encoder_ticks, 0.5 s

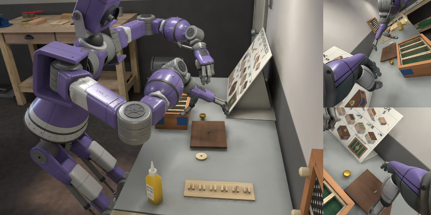R joints 102 33 -76 119 46 -85 66, 498 -17 940, 0 1 -100, 96 27 0, 96, tips 15 -34 108, 21 128 109, 4 128 110, -13 129 106. L joints 127 78 -101 110 119 -47 -40, 477 239 973, 8 -15 -99, -49 85 -17, 14, tips 15 -32 125, 24 -61 125, 7 -61 125, -10 -40 66. Torso joints 397. Base. Camera 587 -1032 1507, -21 86 -46, 98 21 -6
3213,2427,1182,3402,2574,1083,2795,96,15,-34,108,21,128,109,4,128,110,-13,129,106,3492,2938,897,3304,3399,1515,1590,14,15,-32,125,24,-61,125,7,-61,125,-10,-40,66,397,0,0,2048

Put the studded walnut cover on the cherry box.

3185,2412,1153,3356,2505,1049,2895,96,15,-34,108,21,128,109,4,129,110,-13,129,106,3490,2937,895,3303,3399,1517,1588,14,15,-33,125,24,-62,125,7,-61,125,-10,-40,66,398,0,0,2048
